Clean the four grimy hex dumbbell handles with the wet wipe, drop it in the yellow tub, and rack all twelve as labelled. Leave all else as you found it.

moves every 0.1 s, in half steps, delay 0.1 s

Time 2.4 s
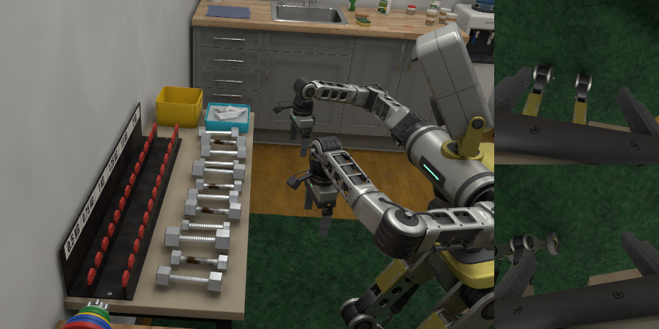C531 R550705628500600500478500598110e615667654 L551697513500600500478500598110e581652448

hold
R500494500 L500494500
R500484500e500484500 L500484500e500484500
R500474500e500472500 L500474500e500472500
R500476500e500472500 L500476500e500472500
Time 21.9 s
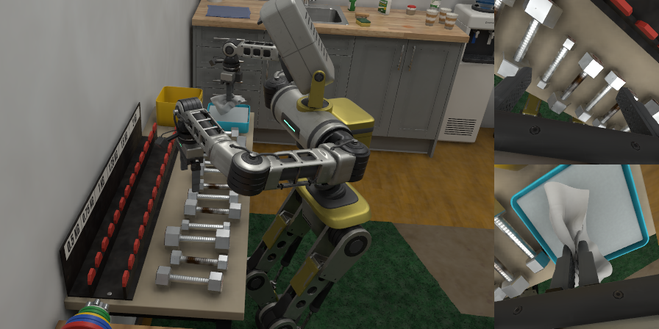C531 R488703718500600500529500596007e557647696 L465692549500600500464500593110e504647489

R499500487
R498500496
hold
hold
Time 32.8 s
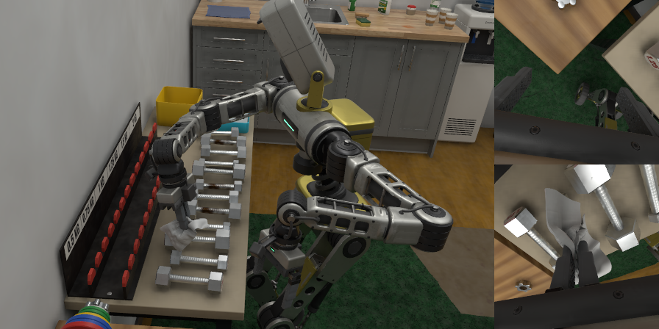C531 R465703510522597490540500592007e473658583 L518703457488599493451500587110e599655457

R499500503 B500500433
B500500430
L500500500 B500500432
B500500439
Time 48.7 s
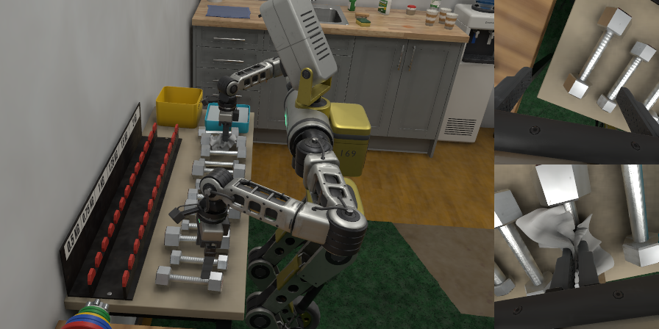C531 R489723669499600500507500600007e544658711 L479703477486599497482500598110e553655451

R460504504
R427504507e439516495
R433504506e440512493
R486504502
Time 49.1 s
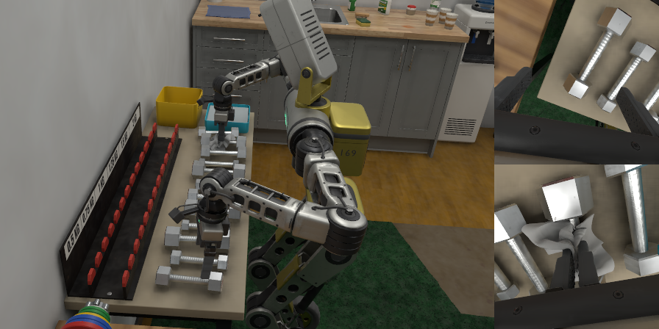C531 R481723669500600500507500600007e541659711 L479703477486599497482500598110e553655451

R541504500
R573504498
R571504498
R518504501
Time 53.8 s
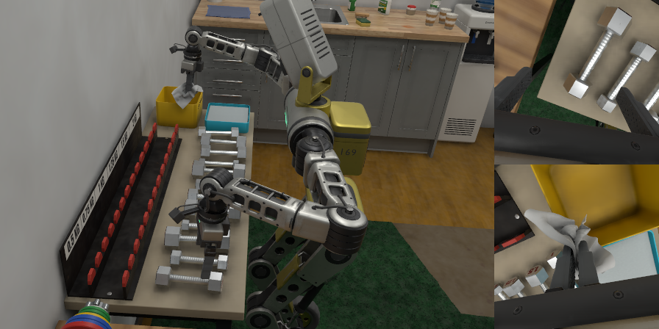C531 R446691714491600502523500597007e520655705 L479703478486599497482500598110e553654451

R458490559502508506500
R469494539502504506500
R483496520
R494496507503502501500
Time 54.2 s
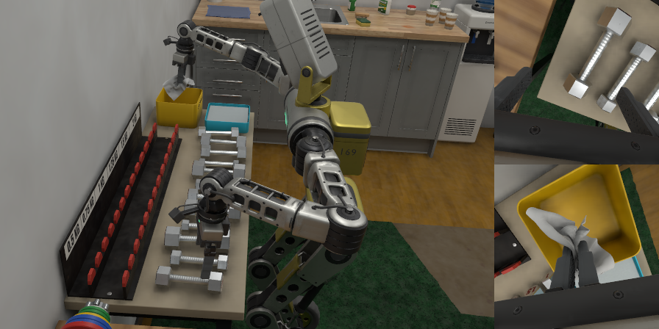C531 R437689726487599503528501596007e510653699 L479703478486599497482500598110e553654451

hold
R500500500
hold
hold
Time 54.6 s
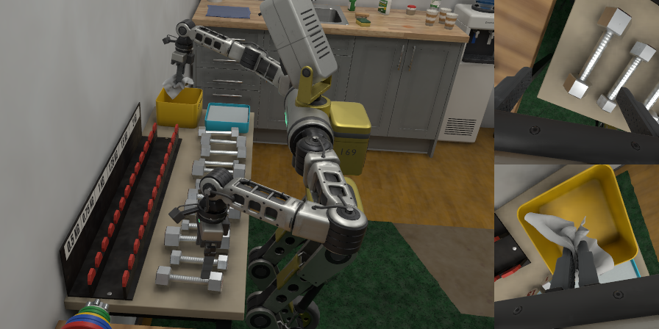C531 R436689727487599504529500596007e509652699 L479703478486599497482500598110e553654451

hold
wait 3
R500532500
R500562500
R501584502
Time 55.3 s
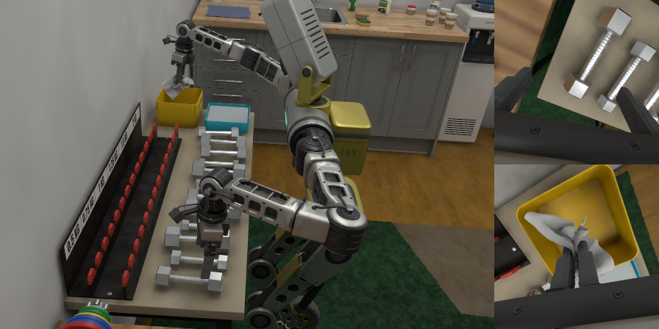C531 R436691727487599504529500596007e509653699 L479703477486599497482500598110e553654451

R500586500
R500570500
R500544500500500500540
R500520500
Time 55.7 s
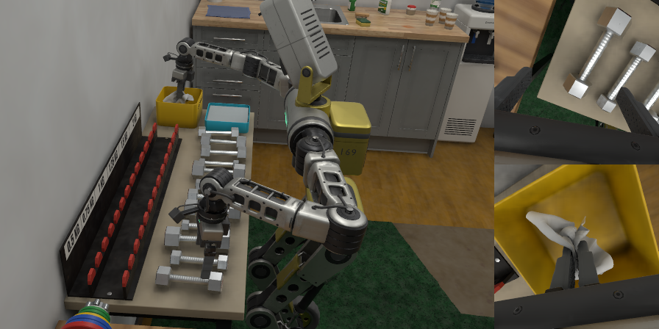C531 R436709727487599504529500596007e511661700 L479703478486599497482500598110e553654451

hold
hold
R500498500 L500500500500500500460
R500482500 L495504504501504502460
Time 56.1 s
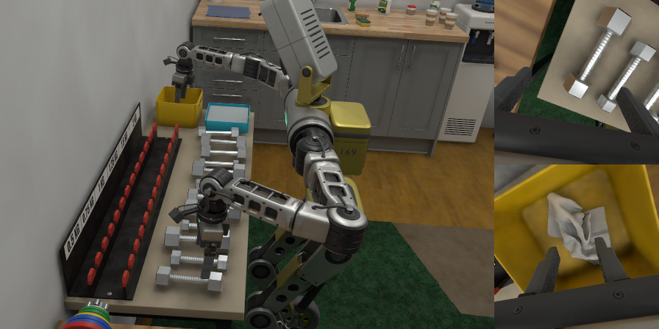C531 R436711727487599504529500596047e511661700 L479703478486599497482500598110e553654451

R502462499 L489510509500510504460
R507438491498498501500 L480518515499518507474
R517426478 L473522518499524509500
R535450455495496504500e554484531 L470524521499526509500
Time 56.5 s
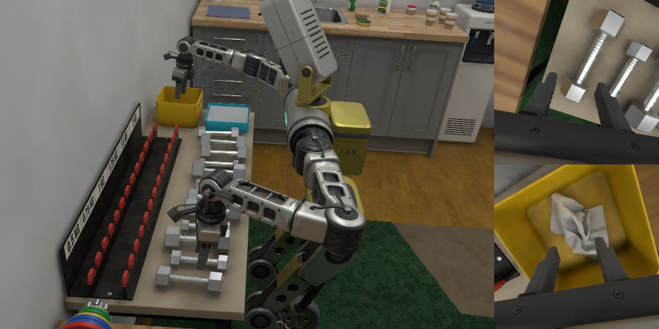C531 R437703726487599504528500596047e512659701 L477705479483599498489500599046e552654451

R555486434493492505500 L470524521499524509500
R567512422492492506500 L477518516501518508500
R568520415492492506500 L483512511500514506500
R569526412491490504500 L492508506
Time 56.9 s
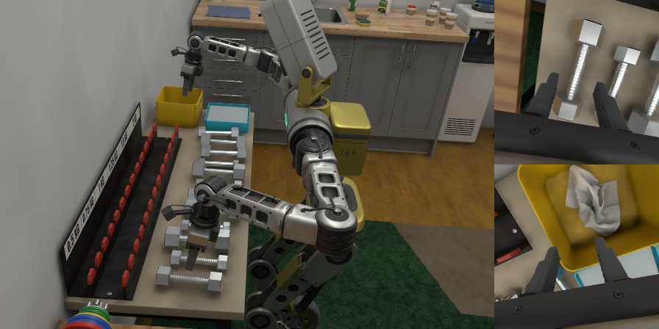C531 R447698714483599500524504597047e527657708 L471710483477597502506500600046e548655451

R570526414491490504500
R570526414489490505500
R570526414489492505500
R568526415489492505500
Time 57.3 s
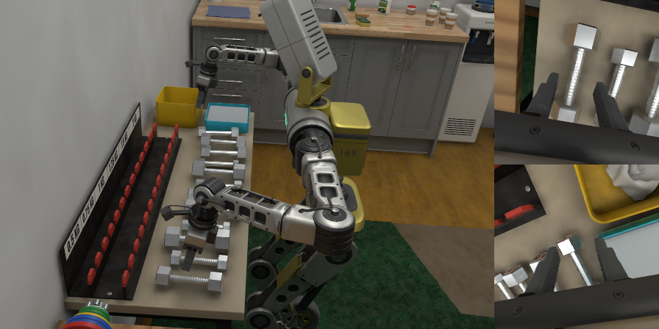C531 R461703696479598493517511598047e544656711 L470711484476597502509500600046e548655451

R568526415492490506500
R567524417492490506500
R562522422491492504500
R548518439493494503500
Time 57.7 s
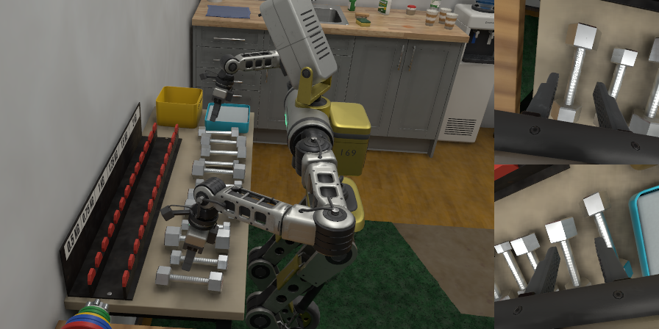C531 R476708678476596486510517598047e557653711 L470711484476597502509500600046e548655451

R532512458494494502500
R519506479e513506499
R508502492e506506500
R499500498
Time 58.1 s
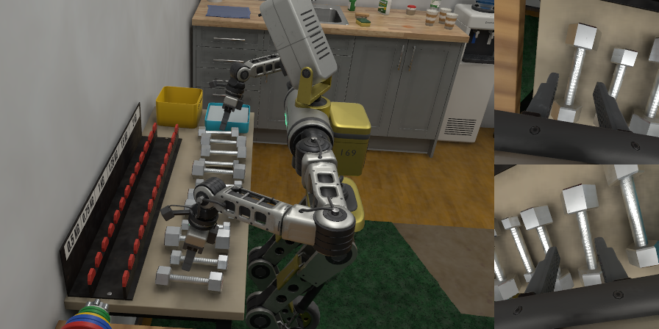C531 R484710669475595482506521598047e562651710 L470711484476597502509500600046e548655451

hold
R498502501 L500502500
R500524500 L500524500
R499552498 L500552500
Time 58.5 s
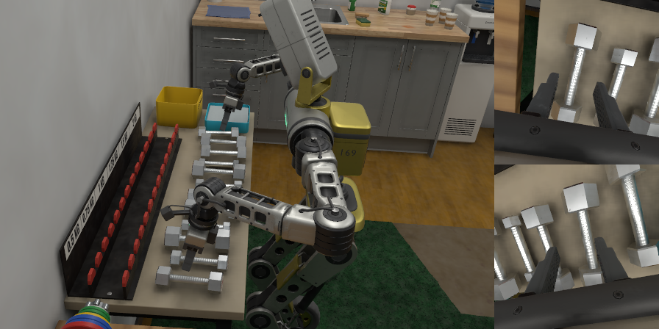C531 R484711668475595481506521598047e562652710 L470711484476597502509500600046e548655451

R497572499 L500574500500502500500
R498578501 L500580500
R501564502 L501564502
R500542500 L500544500
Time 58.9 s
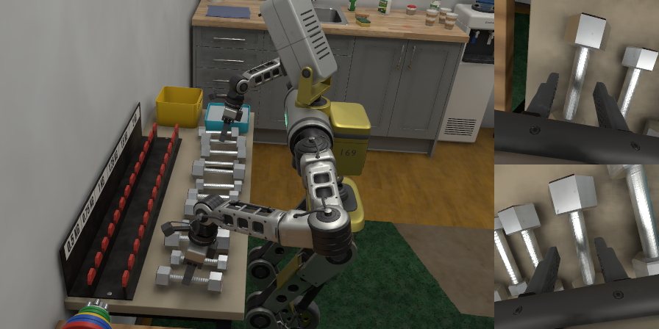C531 R483724668475595481506521598047e559652710 L470725484476597502510500599046e546656451

R500520500 L500522500
hold
hold
R500500500500502500460 L500500500500500500460
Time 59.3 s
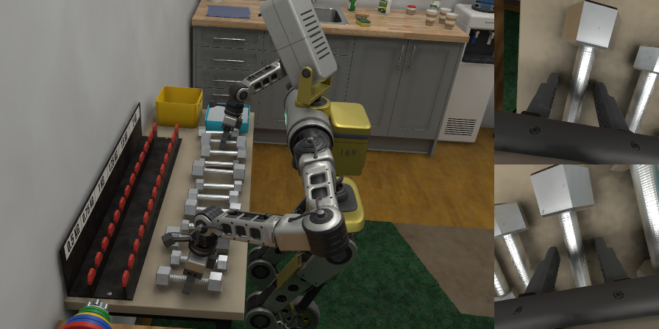C531 R483730668475595481506521598047e557653711 L470731484476597502510500599046e544656451

R500500500500502500460 L500500500500500500460
R500500500500500500464 L500500500500500500460
L500500500500500500491
L500498500500500500491
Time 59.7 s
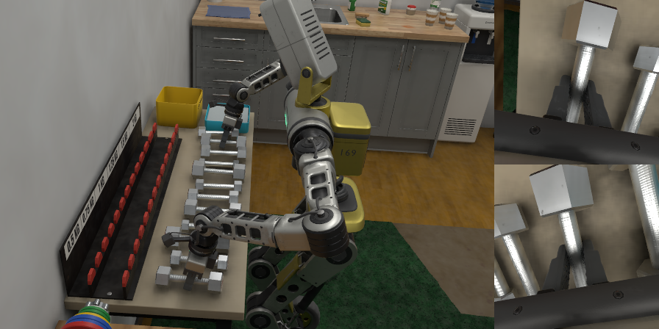C531 R483730668475595482507521598019e557653711 L470731484476597502510500599019e544656451

R500490500 L500482500500500500491
R500478500 L500462500
R500456500 L498426501
R500436500 L499394503
R500414500 L494386511
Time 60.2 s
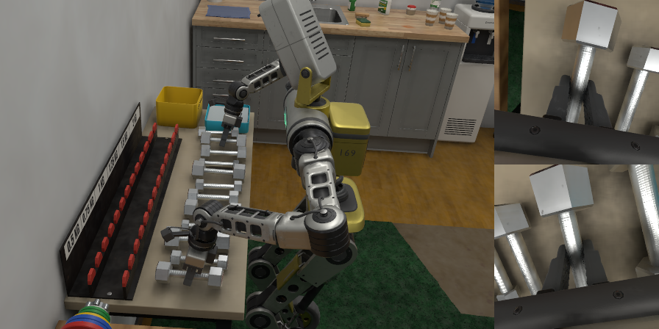C531 R483727668476595482507521598019e558653711 L470724484477597502510500599019e546656451

R497404499 L485394530
R479406487 L471426560501498502500
R460418471 L457458583
R435444454499498503500 L450484597501498502500
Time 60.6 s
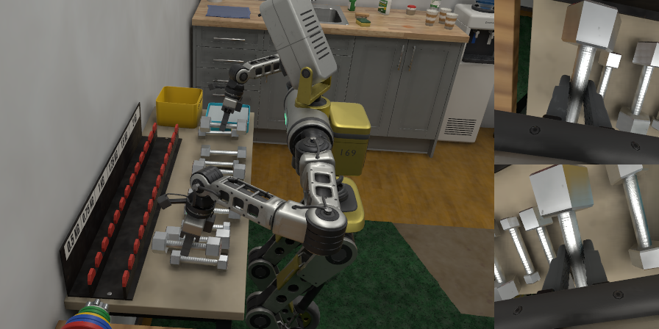C531 R482710667475595482507520598019e560652710 L467705491476597502509500600019e541655451

R418472444 L449492600e385502527
R413490439 L451494601e388500538
R413492439499498503500e380524477 L451492601501498502500e391500550
R415492438e386518467 L453494600e399502558
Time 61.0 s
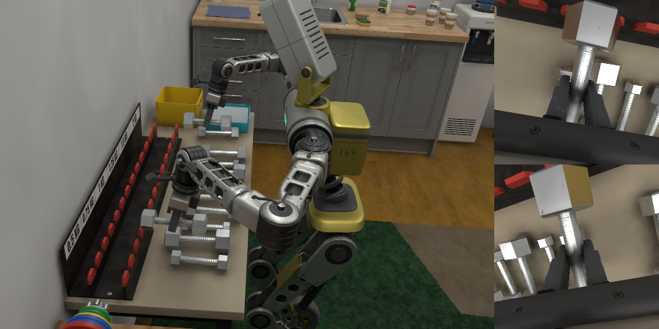C531 R466704656475595481506521598019e537658710 L456704512476597502508500600019e517657457

R413492437e392514459 L452492598e405502564
R413492439501498502500e399512451 L452492598501500502500e408500569
R416492440e406510446 L454492597501498502500e420498579
R420490445499498503500e421506446 L453492600e422496583
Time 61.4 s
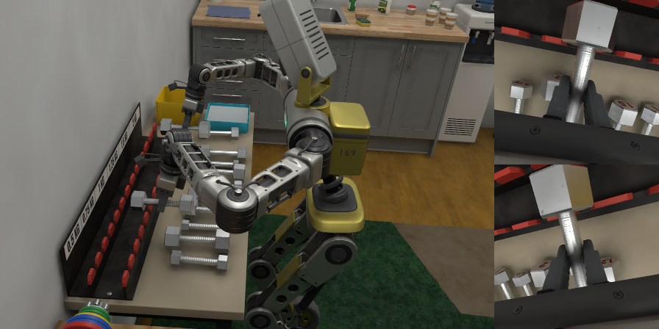C531 R447705643476595481505520598019e514662702 L446704533477597501506500600019e496657471

R428490448e433502448 L452492598501498502500e432496587
R439488458e446498453 L452492598e439496593
R452490464e457498460 L454492597501498502500e450498597
R463488474500498504500e470498469 L455492595e458496596
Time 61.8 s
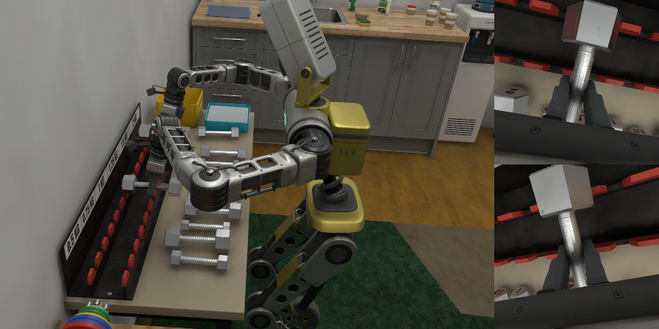C531 R432705632476595481504521598019e498663690 L435705554477597501504500600019e481657490

R475486482e480496478 L457490590e463494594
R488486492e489494489 L467490570e481494578
Re497496497 L477488549501500502500e488494553
R503488501500500500500 L490490522e494492526
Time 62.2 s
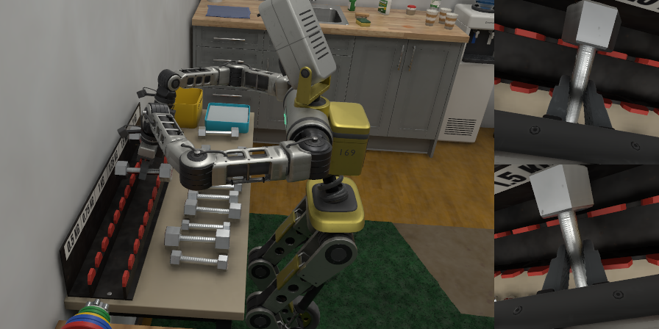C531 R425705628475595481503521598019e493663685 L426706573477597501504500600019e474657509

hold
L501490497
R504488498
hold
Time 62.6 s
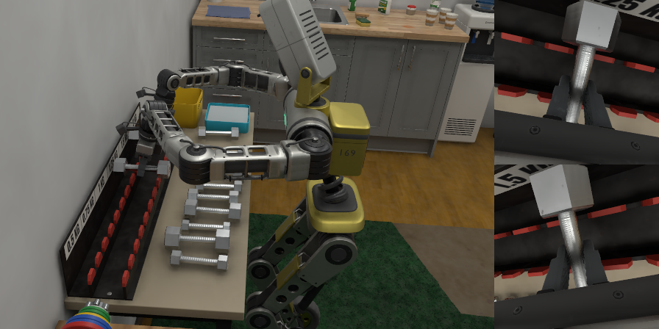C531 R425705628476595481503521598019e493663685 L424706576477597501504500600019e473657513

hold
R504488500 L506488498
R506486500
hold
L504488498
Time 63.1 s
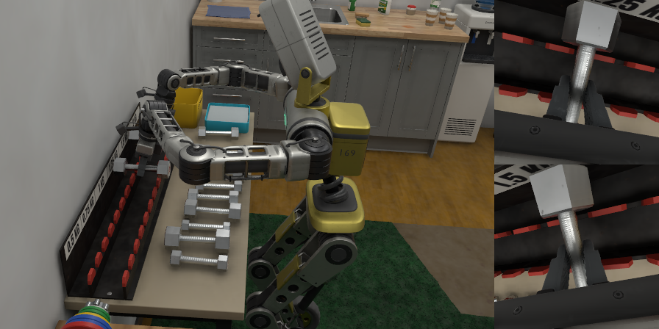C531 R426705628476595481503521598019e493663685 L424705576476597501504500600019e473657512

hold
hold
R504508500 L504510500
R504530500 L504532500
R504550500 L504552500
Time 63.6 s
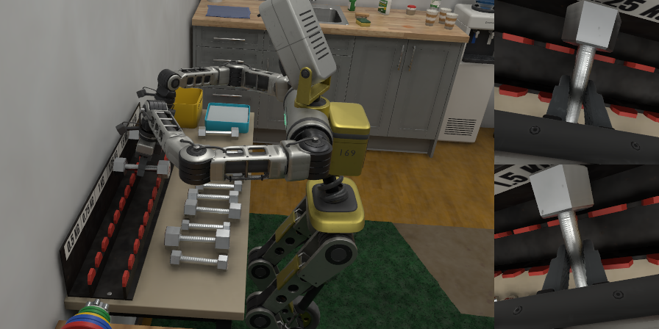C531 R426706628475595481503521598019e493664685 L424706576476597501504500600019e473657512

R503550501 L504552500
R504544500e504516500 L506544500
R504530500e502510499 L504532500
R504514498e503506501 L503516501
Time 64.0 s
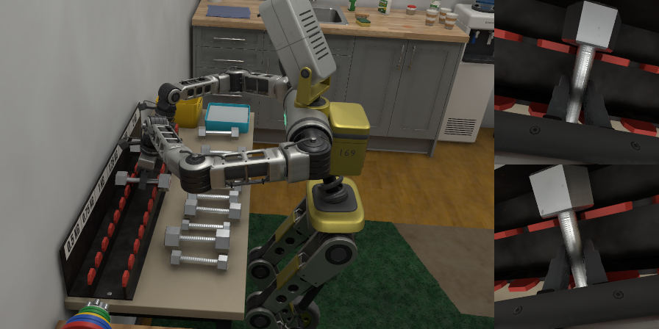C531 R426719628476595481503520598019e494669685 L425719576476597501503500600019e474664512

R504512498498500501527e503504503 L502514499501500502527
R502502499 L502502499
hold
hold
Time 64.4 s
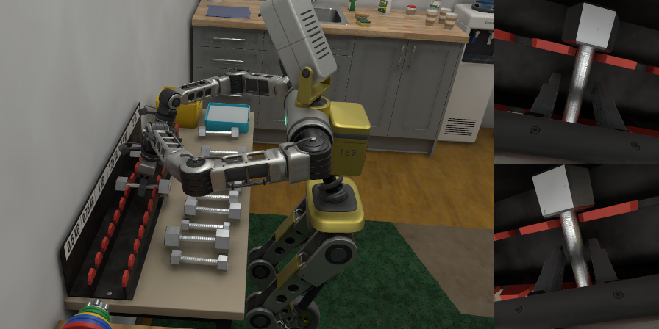C531 R426722627475595480503522598046e495670685 L425722576475597502504499600046e474665512

R503504501502500499500 L500502500
R503486501 L502484499
R503464501 L502464499
R501438502 L502438499
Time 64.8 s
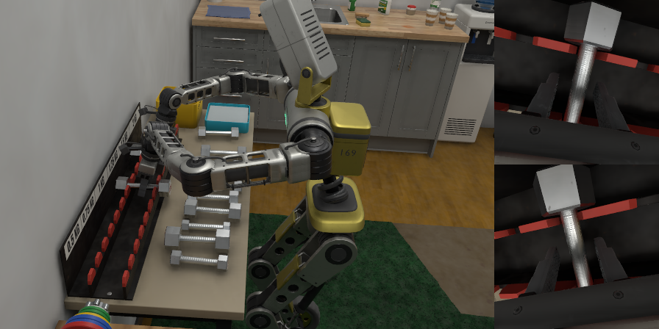C531 R426721628475595480503521598046e495670685 L425721576475597501503499600046e474665512

R507422506 L507422506499500498500e495454504
R525428529504500498500e516466523 L527428528501500497500e493458514
R545450555506498500500 L550450551502500495500
R559478573506496500500 L565476566504500494500
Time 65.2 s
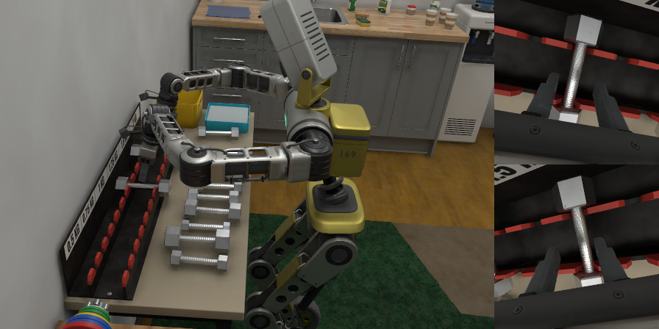C531 R428707630475595481503520598046e496664688 L427707578476597502503499600046e473657513

R566502579506496500500 L571500572504500494500
R568510580508498499500 L575510575504500494500
R569510582508498499500 L577510576506500493500
R569510582508496499500 L577510576506500493500
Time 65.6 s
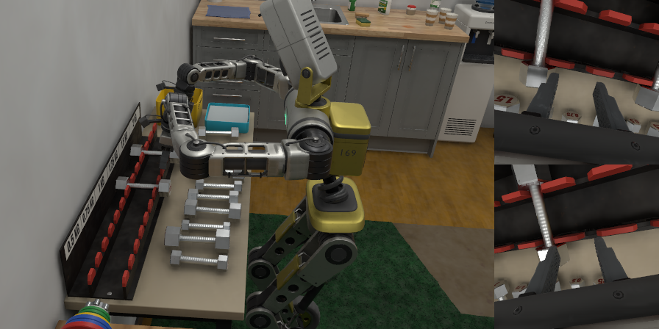C531 R442705646475596486501515599046e510662700 L442705593480598504503496600046e472658521

R567510582508496499500 L575510575506500493500
R566510581509496501500 L575510575506500493500e503504559
R568510580509498501500 L575510575506500493500
R569510582508498499500 L577508574506502493500
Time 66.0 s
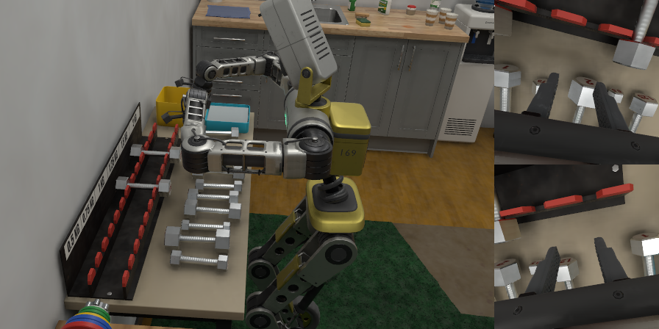C531 R456707663475596491498509600046e530660708 L458707609485599508503492600046e472660532

R566510581508496499500 L575510575506502493500
R563508578506496500500 L571508572505500496500
R560508570506498500500 L567508565505500496500
R547506556506498500500 L551506550505500496500
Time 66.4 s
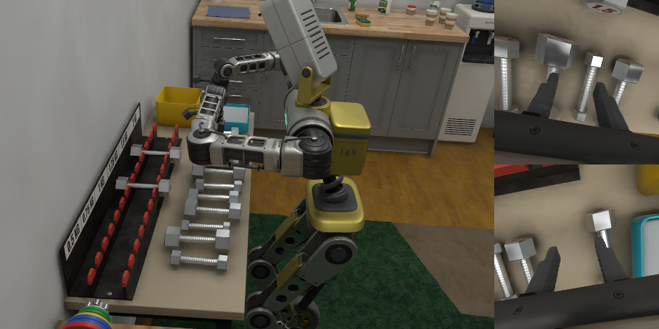C531 R471709680475597496496503600046e550654711 L474709624489599512503488599046e475662546

R531506537e540494496 L534506534503500497500
R514504518502500499500 L516504517
R505500507
hold
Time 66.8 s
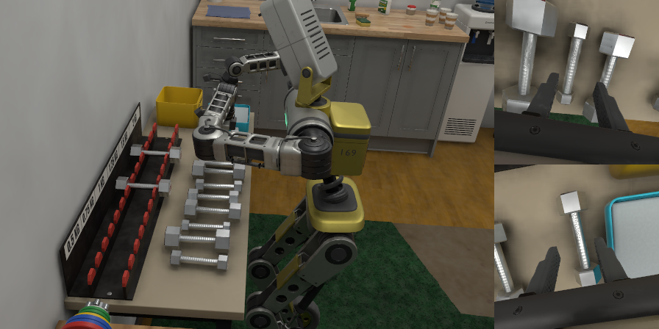C531 R478710689476597498495500600046e560652710 L482710632491599514503486599046e478663553

hold
hold
hold
R497502499 L498500501
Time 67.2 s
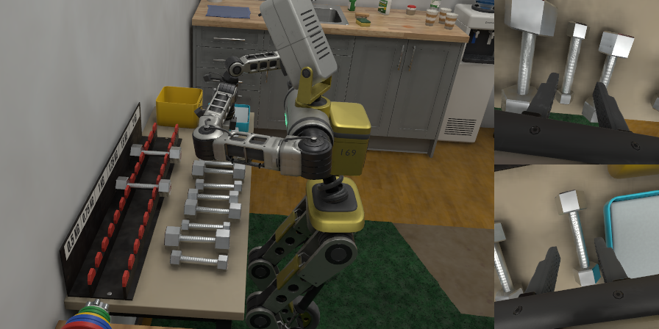C531 R478710689476597499495500600046e561652710 L482710632491599514503486599046e478663553

R496502500
L498502501
hold
hold
